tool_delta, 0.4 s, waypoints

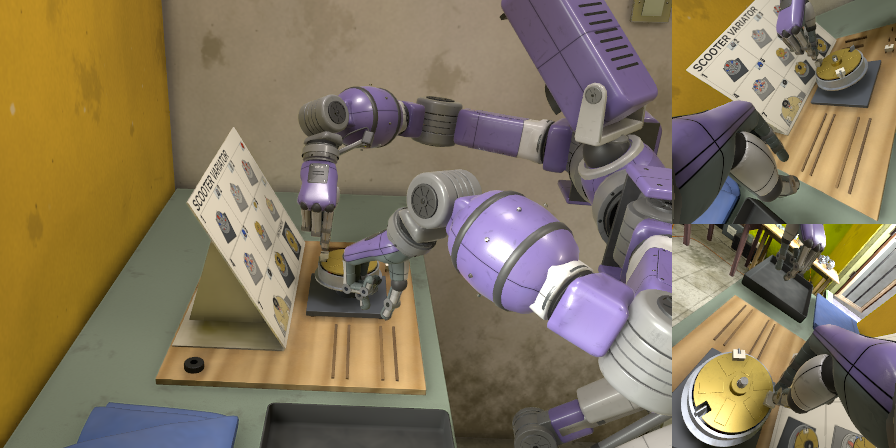R -8 532 1132, 0 100 0, -9 0 -100, 0, tips 15 41 124, 17 51 126, 7 45 63, -10 43 56. L 67 507 873, 0 100 0, 75 0 -66, 11, tips 15 -28 124, 15 -65 125, 7 -43 74, -10 -40 66. Base. Camera 657, 1 40 92, 100 -2 0

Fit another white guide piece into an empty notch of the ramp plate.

R501500515t501504498i501496499m500499505r500499504 L500500500500500500501t500500500i500500500m500500500r500500500
